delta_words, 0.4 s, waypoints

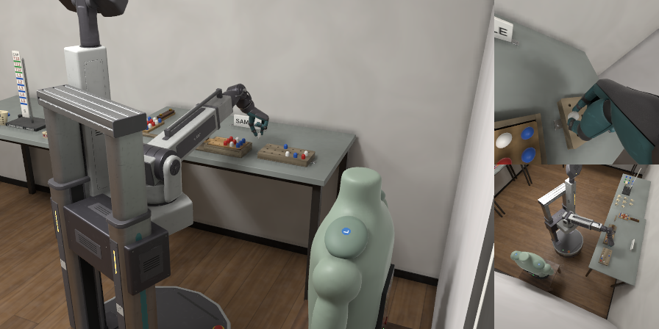R 65 796 2190, 1 100 0, 93 -1 37, 0, tips 15 36 122, 16 62 122, 6 32 74, -8 29 67, -17 31 58. Base. Camera 1673, 1 40 92, 100 -2 0

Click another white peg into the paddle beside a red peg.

R left 97 down 1 away 40 tipleft 1t502515495i502485496m500500497r500500496l501500499 B500500500
